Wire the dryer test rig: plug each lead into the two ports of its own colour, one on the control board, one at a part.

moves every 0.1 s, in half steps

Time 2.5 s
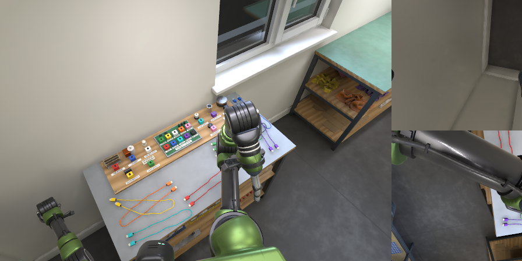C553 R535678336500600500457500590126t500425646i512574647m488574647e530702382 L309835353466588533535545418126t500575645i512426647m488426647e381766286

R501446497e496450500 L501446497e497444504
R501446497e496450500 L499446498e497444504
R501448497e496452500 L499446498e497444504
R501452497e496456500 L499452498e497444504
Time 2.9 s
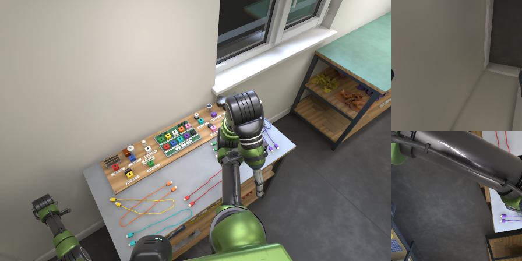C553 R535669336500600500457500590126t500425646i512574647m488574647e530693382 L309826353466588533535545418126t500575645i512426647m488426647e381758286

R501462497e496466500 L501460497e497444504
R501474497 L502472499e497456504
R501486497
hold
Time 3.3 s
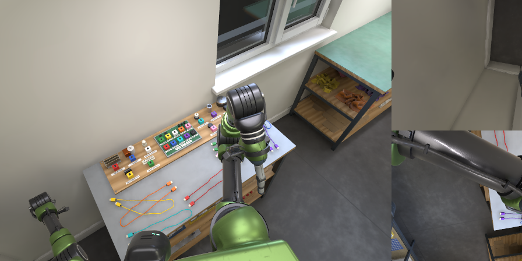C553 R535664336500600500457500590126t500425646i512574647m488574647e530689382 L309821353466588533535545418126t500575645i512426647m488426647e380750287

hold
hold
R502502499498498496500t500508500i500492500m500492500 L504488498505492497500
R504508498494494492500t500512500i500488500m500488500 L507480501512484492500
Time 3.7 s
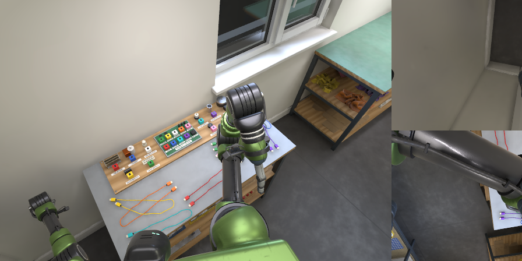C553 R535665336501600499456501590123t500429646i512569647m488569647e530689382 L309820353466588534537546419126t500575645i512426647m488426647e380750287

R506518499489490485500t500511500i500489500m500489500 L513466505520472486500
R509526500485486478500t500510499i500490499m500490499 L519454508527464483500
R513530505483482473500t500511500i500489500m500489500 L525442510534456477500
R515532508484480470500t500511500i500489500m500489500 L528432509538450473500
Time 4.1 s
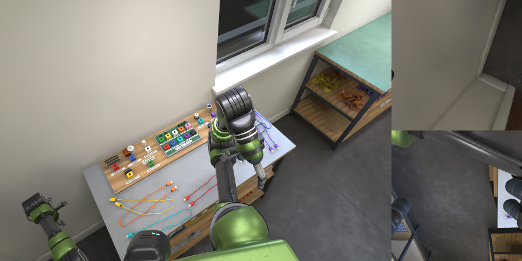C553 R537669336514599491450515585095t500443646i512555647m488555647e521697381 L312812355467585540558552438126t500575645i512426647m488426647e382753283

R516532510485478467500t500512500i500488500m500488500 L532428507541448470500
R516532515486476467500t500511500i500489500m500489500 L537424507541446470500
R516532519488476466500t500511500i500489500m500489500 L541422507540448468500
R516532524490476465500t500511500i500488500m500488500 L545420505538448464500
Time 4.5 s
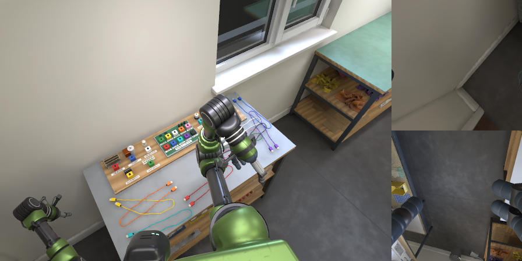C553 R540675339534593487443532576068t500457646i512542647m488542647e510711376 L318800357467581549582550472126t500575645i512426647m488426647e385758277

R517532527493474466500t500511500i500488500m500488500 L553416504537448461500
R517532532495472465500t500512500i500488500m500488500 L563414503535448457500
R517534536495472467500t500512500i500488500m500488500 L577412503531450454500
R516538539496472469500t500513500i500488500m500488500 L588412505528452451500
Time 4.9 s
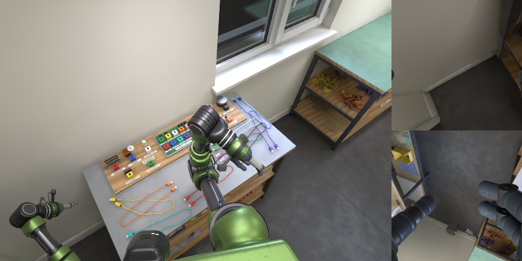C553 R543680345554583490440546565040t500471646i512528647m488528647e502725368 L329785358471578556595530508126t500575645i512426647m488426647e389763271

R516542543496470469500t500505499i500496499m500496499 L601418508525456450500
R518544547499468470500t500518494i500486496m500486496 L613424509523458450500
R517548550499468470500t500504499i500497499m500497499 L618432511520458449500
R519552551497468470500t500516494i500487496m500487496 L621436512520458449500
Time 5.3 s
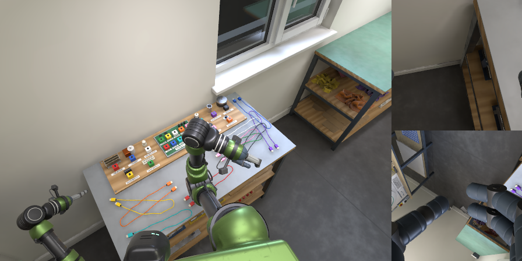C553 R546688354569572500439558553018t500483643i512518645m488518645e500741357 L348772360479578559594499535126t500575645i512426647m488426647e397767267

R521556554495468471500t500495503i500502502m500502502 L621438512520458449500
R524560555496466473500t500506498i500494499m500494499 L622440511521460450500
R525564557494466474500t500492504i500505503m500505503 L622438511521460450500
R526564556494466474500 L622440511520462449500
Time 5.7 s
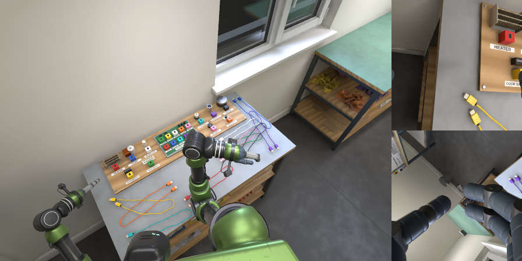C553 R550698364579560512440570539016t500484644i512517646m488517646e504757341 L369762362486576563578469554126t500575645i512426647m488426647e407771261

R527566558493466472500 L621440509522462448500
R529564557493466472500 L621442509521464446500
R528564560493466472500t500499500i500501500m500501500 L622442506521466446500
R528562560493466475500 L621444507521468446500
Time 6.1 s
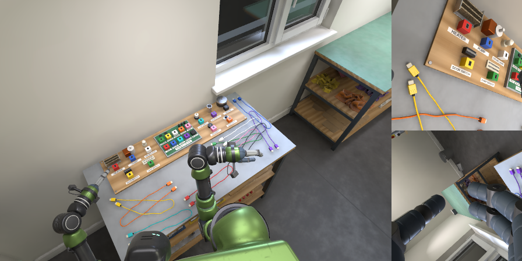C553 R555708374584547526447581525023t500479646i512520647m488520647e512768323 L389752364495571570551441563126t500575645i512426647m488426647e416774254

R526562561494466474500 L606450505521474450500
R526560559494464474500 L588458505520480457500
R524560560494464474500 L567466501516486468500
R522560560495464476500 L548474499511490477500
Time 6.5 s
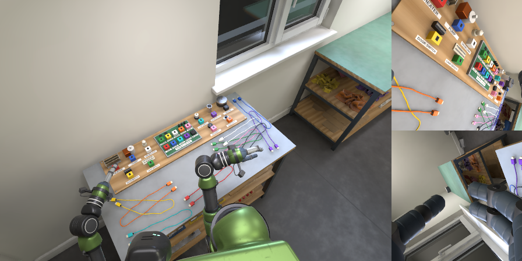C553 R560718385584536542456589512024t500479646i512520647m488520647e519774306 L404745365502564577527426561126t500575645i512426647m488426647e421775248

R521560559496464478500 L528484498507494488500
R521560559496462478500 L513492498
R522560556496462478500
R520556552496464478500
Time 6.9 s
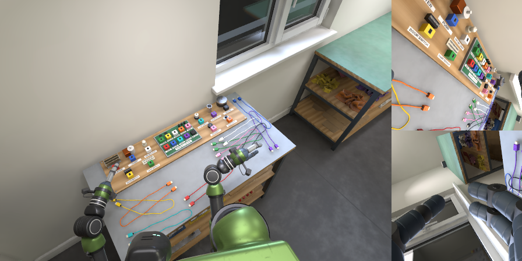C553 R563729396577526558467594501024t500479646i512520647m488520647e523775292 L407744365503562578523423560126t500575645i512426647m488426647e422775246

R514540535498474486500
hold
R502506504499494498500
hold
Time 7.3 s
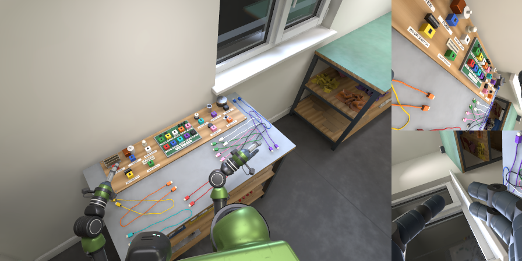C553 R565733400573523565472596498024t500479646i512520647m488520647e524775287 L407744365503562578523423560126t500575645i512426647m488426647e422775246

hold
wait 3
R500496496 L500498496
hold
hold
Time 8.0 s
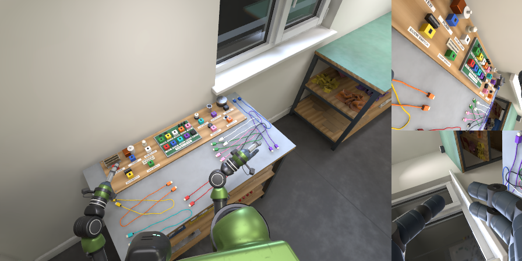C553 R565732400573523565472596497024t500479646i512520647m488520647e524775286 L407744365503562578523423560126t500575645i512426647m488426647e422775246

hold
R510518515498488492500 L500500500501500497500
R518540534496476486500 L501500502
R524554546491466482500
R524556551490462483500
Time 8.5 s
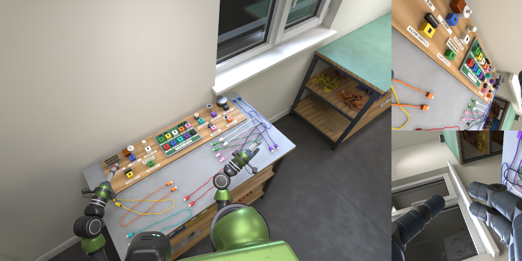C553 R567737405567520572479597493024t500479646i512520647m488520647e524775283 L407744366504562578522423560126t500575645i512426647m488426647e422775246

R524552551486462484500
R522548551484462485500
R521544550481462487500
R521542550479462488500
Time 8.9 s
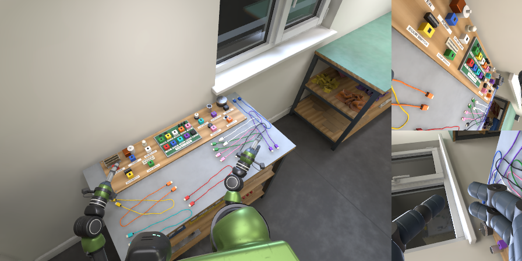C553 R570746414552521583491598481024t500479646i512520647m488520647e523775283 L407744366504562578522423560126t500575645i512426647m488426647e422775246

R521540550476464491500
R520536548472466493500
R520534546471466494500
R520530546469468495500 L499500498
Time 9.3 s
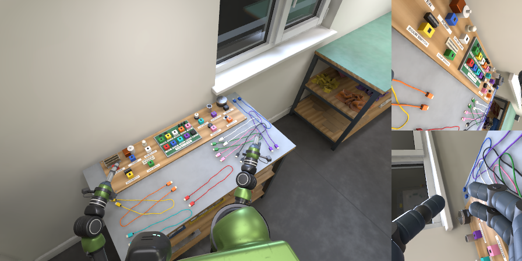C553 R573752423535532588501594465024t500479646i512520647m488520647e525775290 L407744366504562578522423560126t500575645i512426647m488426647e422775246

R517528545468468497500
R516528543466470498500
R514526540464472499500
R513524538464474499500
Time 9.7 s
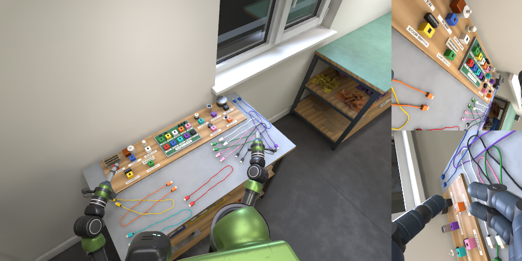C553 R576758431520549585510585449024t500479646i512520647m488520647e530774301 L407744366504562578522423560126t500575645i512426647m488426647e422775246

R513520538462476500500
R511518537462476500500
R511516537461478501500
R510516535461478501500
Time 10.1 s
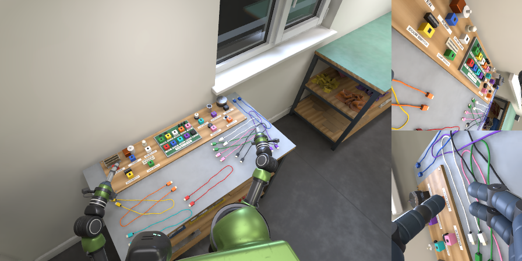C553 R577762438509566574519572433024t500479646i512520647m488520647e538771314 L407744366504562578522423560126t500575645i512426647m488426647e422775246

R508512536461480501500
R508512536458482500500
R506510537458482500500
R506510537458482500500
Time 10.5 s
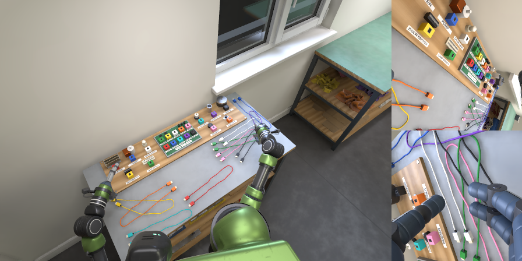C553 R579766444501582557527554420024t500479646i512520647m488520647e546764328 L407744366504562578522423560126t500575645i512426647m488426647e422775246

R505508538460484499500
R505508538459484497500
R505508538458486495500
R504508536458484495500
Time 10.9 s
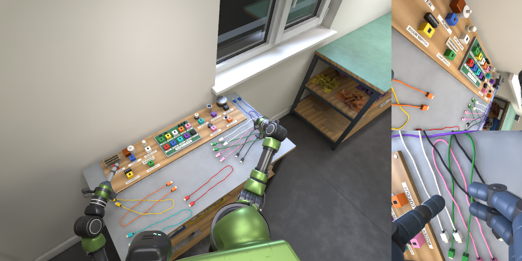C553 R580768450498594535535533413024t500479646i512520647m488520647e551753343 L407744366504562578522423560126t500575645i512426647m488426647e422775246

R502508532458484495500
R500508529460484495500
R498504519464486495500
R495502513471488496500
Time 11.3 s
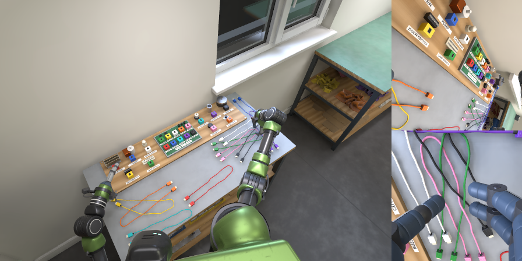C553 R580770455498599511544511411024t500479646i512520647m488520647e555738356 L407744366504562578522423560126t500575645i512426647m488426647e422775246

R496498506479492497500
R496496502485494496500
hold
hold
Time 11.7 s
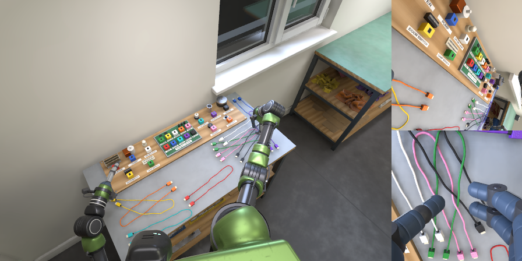C553 R580770456500600501548500412024t500479646i512520647m488520647e555731362 L407744366504562578522423560126t500575645i512426647m488426647e422775246

hold
R499498498500500500500
hold
hold
hold
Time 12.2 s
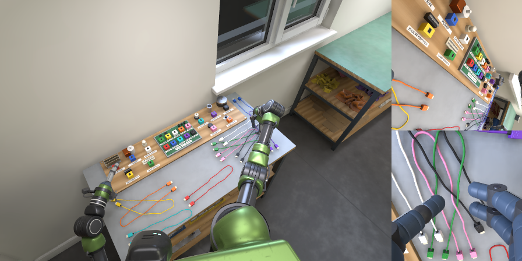C553 R580771456500600500548500412024t500479646i512520647m488520647e555730362 L407744366504562578522423560126t500575645i512426647m488426647e422775246

B500504505
B500516519
B499530536
L488500493 B499539546
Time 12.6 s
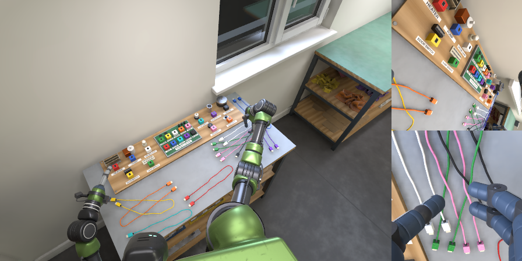C553 R565772459499600500553500415024t500479646i512520647m488520647e543731363 L397744360499562578520423561126t500575645i512426647m488426647e417775240

B499537544
B500525530
hold
hold
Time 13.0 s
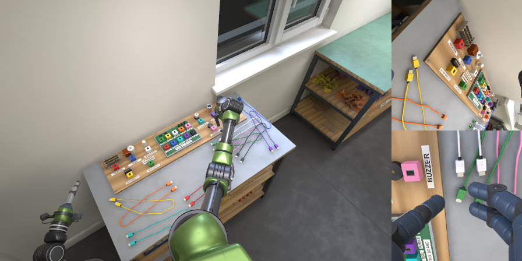C553 R531769458502600501560500420024t500479646i512520647m488520647e522730363 L373744344493562579513422562126t500575645i512426647m488426647e408775229

hold
hold
hold
hold
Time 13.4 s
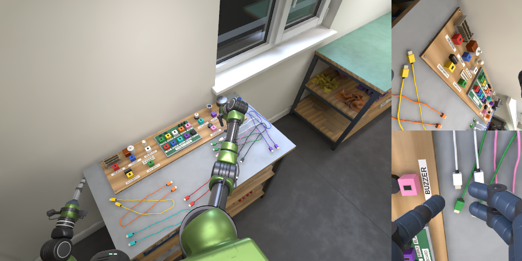C553 R535771460500600500560500420024t500479646i512520647m488520647e524731363 L377744346493562578514423562126t500575645i512426647m488426647e409775230

R495494494
hold
hold
hold
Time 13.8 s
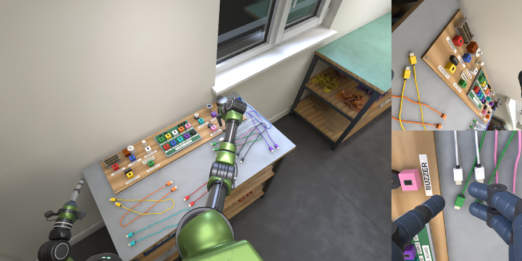C553 R534771460500600500560500420024t500479646i512520647m488520647e523731363 L376744346493562578514423562126t500575645i512426647m488426647e408775229

hold
hold
R497524493i500499500m500499500
R497552493500502500500t500501500
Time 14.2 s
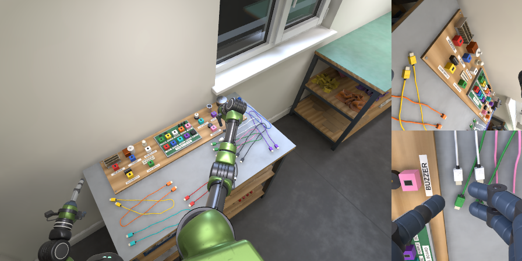C553 R534771460500600500560500420024t500479646i512520647m488520647e523731363 L376744346493562578514423562126t500575645i512426647m488426647e408775229

R494576492
R492580493500504500500
R491580491
R492578488500504500500
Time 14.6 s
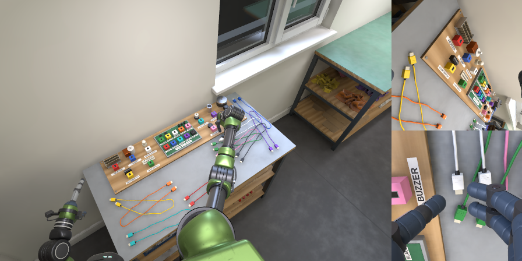C553 R533785459500600500559500419022t500480646i512519647m488519647e522735361 L376744346493562578514423562126t500575645i512426647m488426647e408775229

R494566492
R497552495
R498534496
R500524496
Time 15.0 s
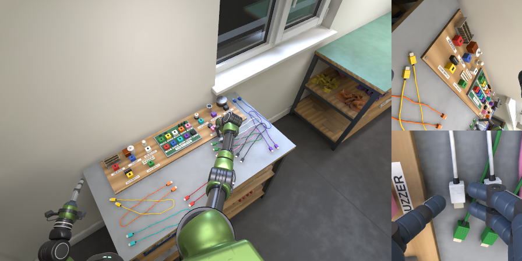C553 R532795458500600500558500418022t500480646i512519647m488519647e522736360 L376744346493562578514423562126t500575645i512426647m488426647e408775229

R500514496
hold
hold
R499504498
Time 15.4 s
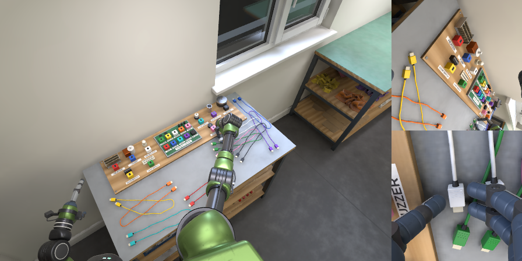C553 R533796458500600500558500418022t500480646i512519647m488518646e522736360 L376744345493562578514423562126t500575645i512426647m488426647e408775229

hold
Rt500504500i500496500m500497501
Rt500505500i500495500m500496500
Rt500505500i500495500
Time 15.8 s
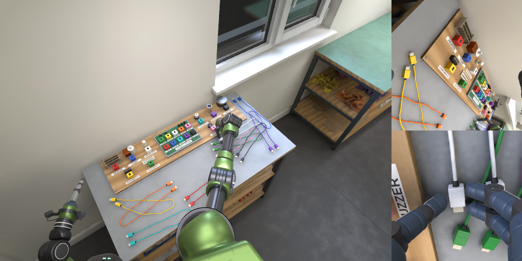C553 R533796458500600499558499418018t500483646i512516647m488518647e522736360 L376744346493562578514423562126t500575645i512426647m488426647e408775229

Rt500505500i500494500m500501500
Rt500501500i500499500m500499500
Rt500515493i500488495m500488496
Rt500529483i500476488m500476490
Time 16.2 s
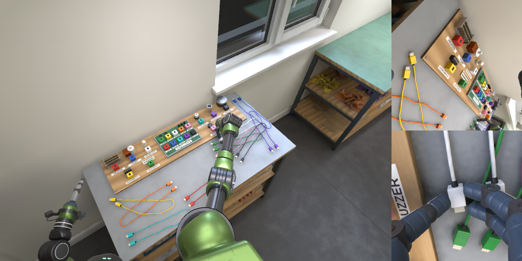C553 R533796458500600499558499418012t500486645i512514647m488517646e522736360 L376744346493562578514423562126t500575645i512426647m488426647e408775229

Rt500537474i500468482m500468484
Rt500534476m500471486
Rt500533477
Rt500532478
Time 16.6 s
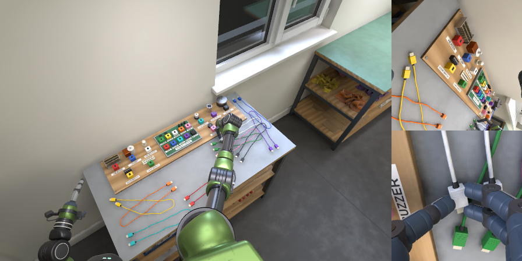C553 R533796458500600500558500418007t500490642i512515647m488514645e522736360 L376744346493562578514423562126t500575645i512426647m488426647e408775229

hold
hold
Rt500529481
R498504496
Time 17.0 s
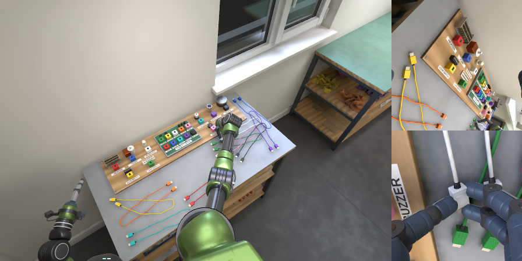C553 R532796458500600500558500418005t500492641i512516648m488512644e522736360 L376744346493562578514423562126t500575645i512426647m488426647e408775229

R495488489501502502500
R491470482
R483460468502506499500
R475456457502510499500
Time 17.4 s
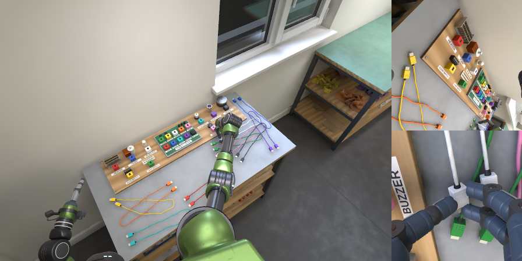C553 R531793456500600500557500418004t500492641i512516648m488511645e521740357 L376744346493562578514423562126t500575645i512426647m488426647e408775229

R465464439500512500500
R460470428500514500500
R453480418498516501500
R450486413498520501500
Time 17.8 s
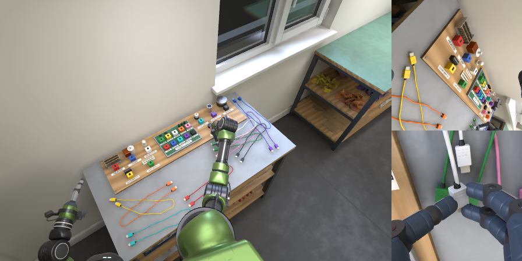C553 R525788445500600501550501413004t500492641i512516648m488511645e516751347 L376744346493562578514423562126t500575645i512426647m488426647e408775229

R447492408498520501500
R445496407500520500500
R445502407500520500500
R446506408500520500500
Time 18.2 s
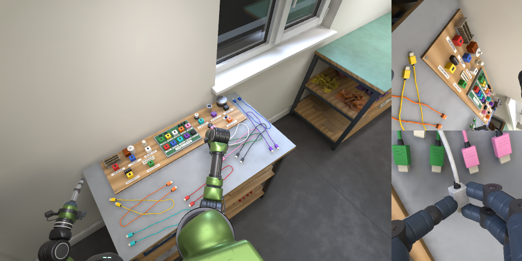C553 R516787430500600501539501408004t500492641i512516648m488511645e511762333 L376744346493562578514423562126t500575645i512426647m488426647e408775229

R450512413498518501500
R453518418498518501500
R460524428498516501500
R465530439500512500500
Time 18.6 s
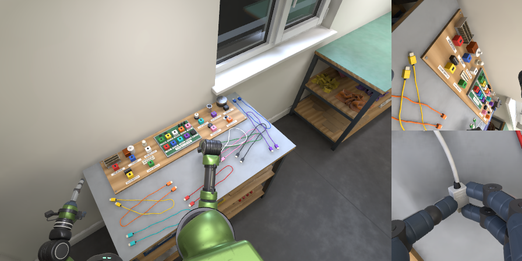C553 R508790416500600501529501404004t500492641i512516648m488511645e506769320 L376744346493562578514423562126t500575645i512426647m488426647e408775229

R474540455500510500500
R483544468t500523487i500473487m500480490
R489534481t500508496i500490496m500493497
R496518491t500499500i500501500m500501500
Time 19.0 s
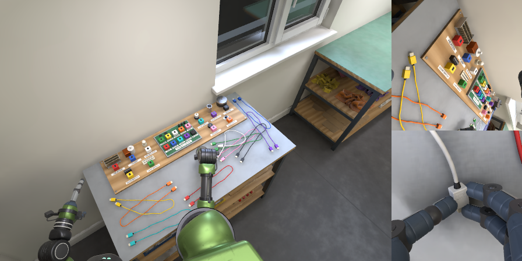C553 R504796410500600501525501403005t500492641i512517648m488511645e504771312 L376744346493562578514423562126t500575645i512426647m488426647e408775229

Rt500498500i500502500m500502500
Rt500498500i500503500m500504501
Rt500498500i500503500m500505501
Ri500504500
